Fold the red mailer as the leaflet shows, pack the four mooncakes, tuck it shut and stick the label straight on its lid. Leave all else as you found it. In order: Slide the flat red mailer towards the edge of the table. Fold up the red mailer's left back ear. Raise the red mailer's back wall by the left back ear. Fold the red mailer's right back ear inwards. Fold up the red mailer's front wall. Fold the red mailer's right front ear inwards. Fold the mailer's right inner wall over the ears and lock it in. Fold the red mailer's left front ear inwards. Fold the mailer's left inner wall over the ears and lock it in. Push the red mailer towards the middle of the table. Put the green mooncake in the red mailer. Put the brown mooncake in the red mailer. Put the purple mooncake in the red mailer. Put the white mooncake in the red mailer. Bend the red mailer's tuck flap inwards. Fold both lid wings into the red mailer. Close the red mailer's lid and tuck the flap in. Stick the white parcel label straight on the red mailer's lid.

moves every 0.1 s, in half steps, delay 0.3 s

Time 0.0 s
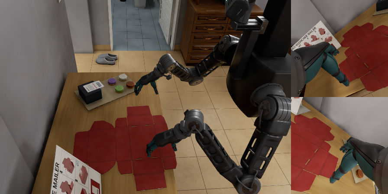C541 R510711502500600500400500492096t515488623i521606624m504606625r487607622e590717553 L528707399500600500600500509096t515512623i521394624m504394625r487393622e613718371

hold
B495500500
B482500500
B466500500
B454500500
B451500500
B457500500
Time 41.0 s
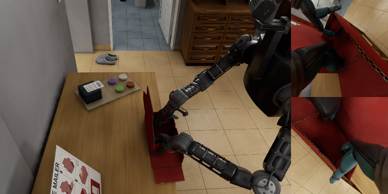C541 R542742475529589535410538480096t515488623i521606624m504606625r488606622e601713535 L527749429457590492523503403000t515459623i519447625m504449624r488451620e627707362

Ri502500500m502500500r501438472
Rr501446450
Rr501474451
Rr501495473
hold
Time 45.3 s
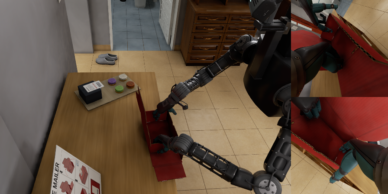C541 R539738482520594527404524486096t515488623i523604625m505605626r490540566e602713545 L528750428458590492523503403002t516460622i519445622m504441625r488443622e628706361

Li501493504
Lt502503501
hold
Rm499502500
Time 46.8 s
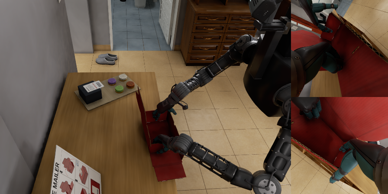C541 R539738482520594527404524485096t515488623i523604625m506607625r490540566e602713545 L528750428457590493523503403004t513463623i520447621m504441625r488443622e628706361

hold
Lt502503502
Lt502501501i501493504m500501500
Lt502500501
Lt502502501
hold
Rm499500499
Lt502503501i501492504
Rm499500500
hold
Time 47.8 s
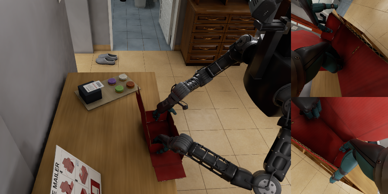C541 R539738482520594527404524485096t515488623i523604625m506607625r490540566e602713545 L528750428457590493523503403004t513463623i520447622m504441625r488443622e628706361

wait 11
Rm499499500
Rm499499500
Rm499499501
hold
hold
hold
hold
hold
hold
hold
hold
hold
Rm499500499
hold
hold
hold
hold
hold
hold
Rm499499501
hold
hold
hold
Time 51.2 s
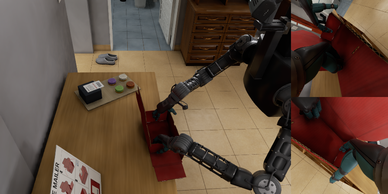C541 R539738482519594527404524485096t515488623i523604625m506606625r490540566e602713545 L528750428457590493523503403004t513463623i520447622m504441625r488443622e628706361

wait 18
Rm499499499
hold
hold
hold
hold
Rm499499501
hold
hold
hold
Rm499500501
hold
hold
hold
Rm499500500
hold
hold
hold
hold
Rm499500499
hold
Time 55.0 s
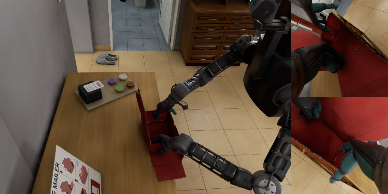C541 R539738482520594527404524485096t515488623i523604625m506606625r490540566e602713545 L528750428457590493523503403004t513463623i520447622m504441625r488443622e628706361

hold
hold
hold
hold
hold
hold
Rm499500501
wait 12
Rm498500499
hold
hold
hold
hold
hold
hold
Rm499500501
hold
hold
hold
hold
hold
hold
hold
hold
hold
hold
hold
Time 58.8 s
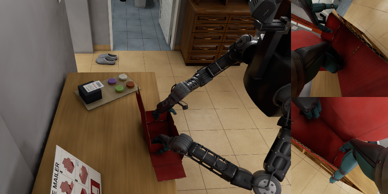C541 R539738482520594527404524485096t515488623i523604625m506607625r490540566e602713545 L528750428457590493523503403004t513463623i520447622m504441625r488443622e628706361

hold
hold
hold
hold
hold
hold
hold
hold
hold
Rm499500499
hold
hold
hold
hold
hold
Rm499500501
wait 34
Rm500500499
hold
hold
Rm499500500
hold
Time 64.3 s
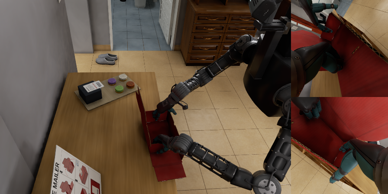C541 R539738482520594527404524486096t515488623i523604625m507606624r490540566e602713545 L528750428457590493523503403004t513463623i520447622m504441625r488443622e628706361

Rm498500501
hold
hold
hold
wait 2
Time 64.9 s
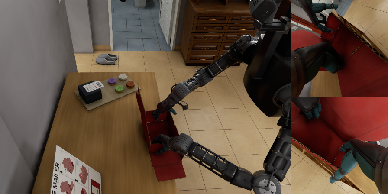C541 R539738482520594527404524485096t515488623i523604625m506606625r490540566e602713545 L528750428457590493523503403004t513463623i520447622m504441625r488443622e628706361

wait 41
R502508501505494494500 Lt502501501i501493504
R497514500509486489500 Lt503490497i501499501m500503498r500502499
R493516499512482486500 Lt505478491i500505499m500507497r500503499
R494518500512482486500 Lt506469485i500511496m501509496r500504498
R494518500512482486500
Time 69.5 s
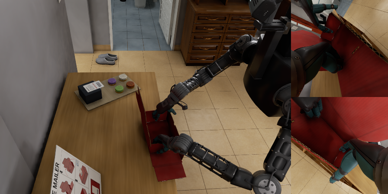C541 R538739482521593531406528482096t515488623i523604625m506606625r490540566e601712545 L528750428457590493523503403003t513463623i520447622m504442625r488444621e628706361

R496518502512482486500 L516554487
R498512512511488493500 L518554479m500506497
R500508521511496499500 L519554471
R500504528509500502500t499504501 L520554467
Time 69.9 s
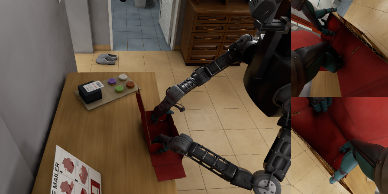C541 R535742483525586544413540471096t516485622i523604625m506606625r490540566e597709542 L528750428458590493523503403000t513459622i520447621m505446623r488445621e628706361

R497502534506502502500 L520554467t506473486i501514496m500508497
R498500533t498504501m501500500r501500499 L517556470
Rt499503501 Li500517494r501506498
Rr501499498
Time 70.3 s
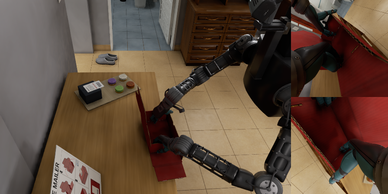C541 R535741485523584549414541470096t516488623i523604625m505606625r489541567e595708543 L528750426457590494522504403000t513455621i521443623m504442625r487440622e629706360

R499502526t499502500
Rr502498498 Lt506475486m500512495
hold
Rr503498497
